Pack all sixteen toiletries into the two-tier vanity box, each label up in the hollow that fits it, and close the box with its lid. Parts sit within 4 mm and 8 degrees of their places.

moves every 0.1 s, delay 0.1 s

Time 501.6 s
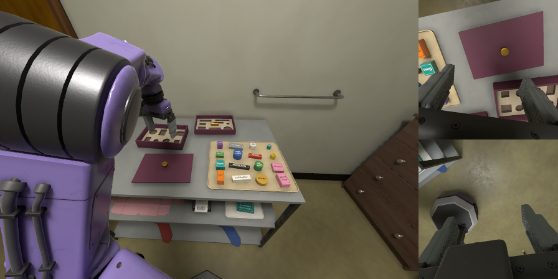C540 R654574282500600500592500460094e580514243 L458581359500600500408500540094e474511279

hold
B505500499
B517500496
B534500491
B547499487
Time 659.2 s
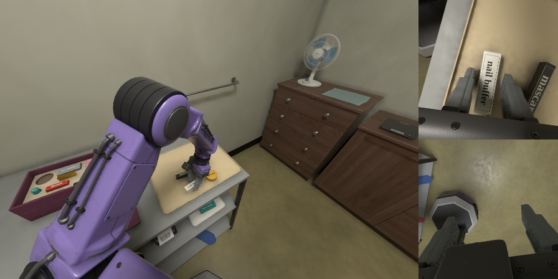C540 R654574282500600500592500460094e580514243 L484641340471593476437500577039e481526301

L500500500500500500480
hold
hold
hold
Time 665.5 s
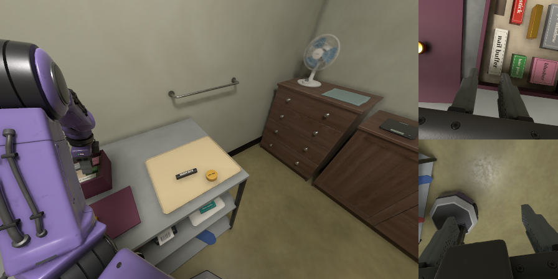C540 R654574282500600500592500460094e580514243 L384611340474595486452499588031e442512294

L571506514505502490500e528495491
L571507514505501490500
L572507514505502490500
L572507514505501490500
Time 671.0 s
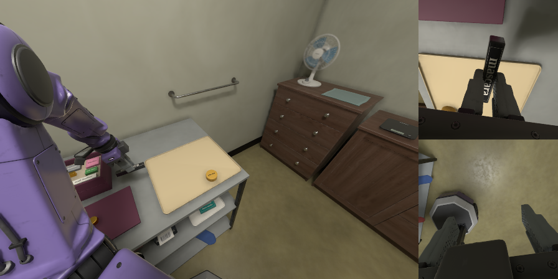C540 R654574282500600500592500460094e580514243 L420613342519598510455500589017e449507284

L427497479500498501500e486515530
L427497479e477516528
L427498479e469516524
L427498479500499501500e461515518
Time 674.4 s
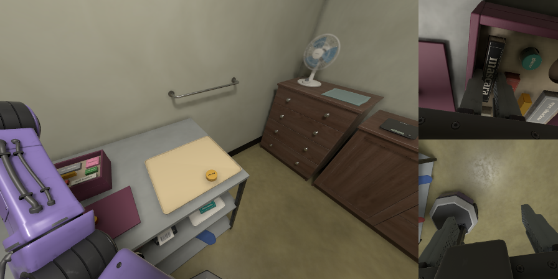C540 R654574282500600500592500460094e580514243 L344627320518598511451500587025e407534302

L501497499
L501490500
L501481500500500500495e507493500
L501473499
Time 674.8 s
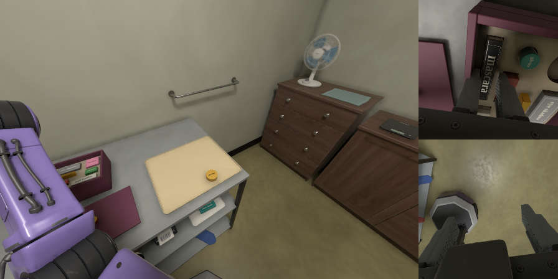C540 R654574282500600500592500460094e581514243 L344625320518598510451500587026e409533302

L501474498
L500480499
L499489500
hold
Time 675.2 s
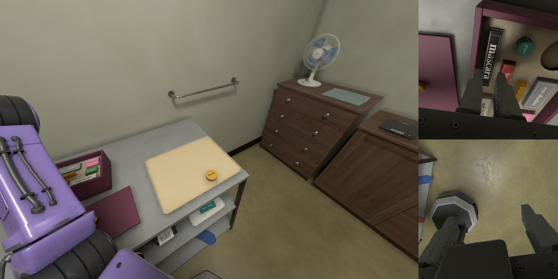C540 R654574282500600500592500460094e580514243 L344618320518598511451499587020e410531302

hold
hold
L501499500
hold
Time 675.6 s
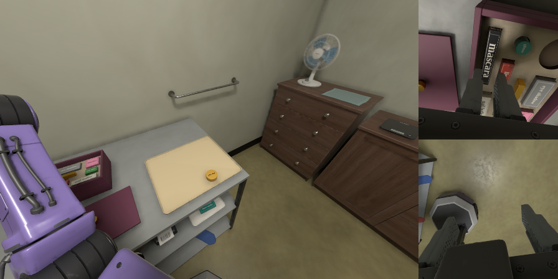C540 R654574282500600500592500460094e580514243 L344618320518598511451500587020e410530301

B500500499
B500500497
B500500496
B497500497
B487500500
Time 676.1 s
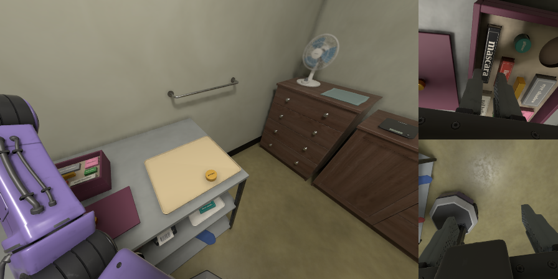C540 R654574282500600500592500460094e580514243 L344618320518598511451500587020e410530301

B472500502
B463500503
B465500503
B479500502
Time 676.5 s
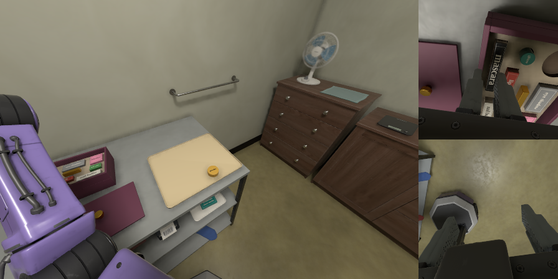C541 R654575282500600500592500460094e580514242 L344618320518598510451500587020e410530300

hold
hold
hold
hold
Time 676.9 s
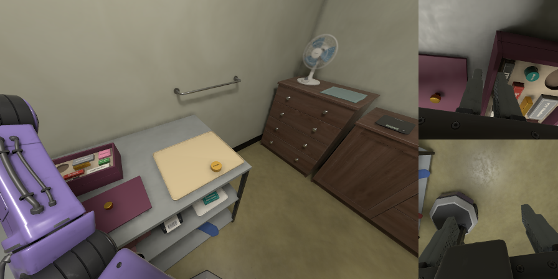C540 R654574282500600500592500460094e580514243 L344618320518598511451500587020e410530301

hold
hold
hold
hold
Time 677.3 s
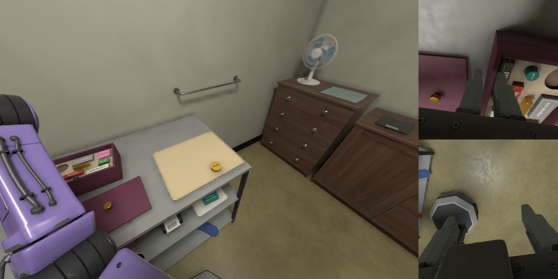C540 R654574283500600500592500460094e581514244 L344618321518598511451499587020e411530302

B495500500
B484500500
B473500500
B472500500
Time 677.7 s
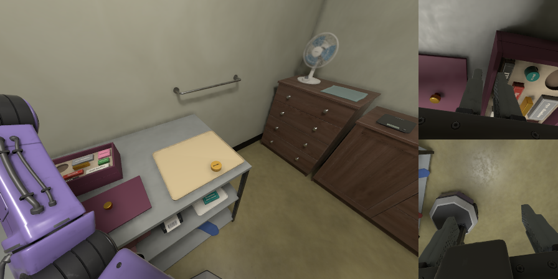C541 R654575282500600499592500460094e579514240 L344618320518598510451500587020e409530298

B483500500
hold
hold
hold
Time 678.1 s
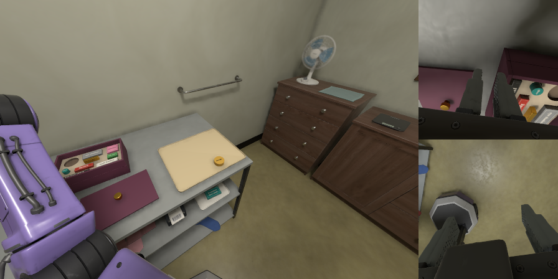C540 R654574282500600500592500460094e581514244 L344618321518598511451499587020e411530302

hold
hold
hold
hold
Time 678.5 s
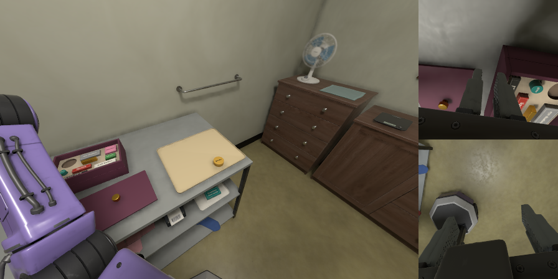C540 R654574283500600500592500460094e581514244 L344617321518598511451499587020e410530302

hold
hold
hold
hold
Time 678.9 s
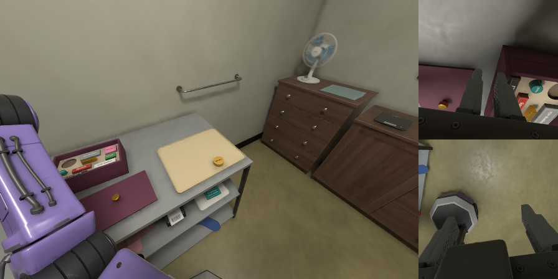C540 R654574282500600500592500460094e580514243 L344618320518598510451500587020e410530301

B493500500
B481500500
B472500500
B474500500
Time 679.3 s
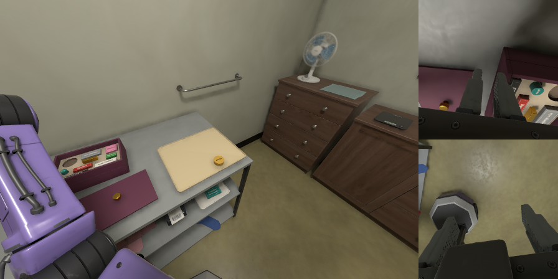C541 R654575282500600499592500460094e580514241 L344618320517598510451500587020e409530299

B485500500
hold
hold
hold
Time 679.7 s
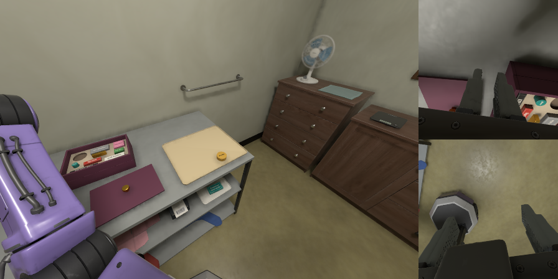C540 R654574282500600500592500460094e581514243 L344618320518598511451499587020e410530302

hold
hold
hold
hold
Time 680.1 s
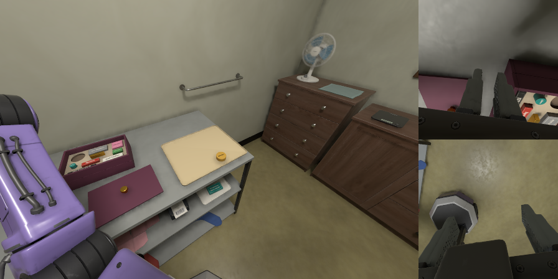C540 R654574283500600500592500460094e580514244 L344617320518598511451499587020e410530302

hold
hold
hold
B499500499
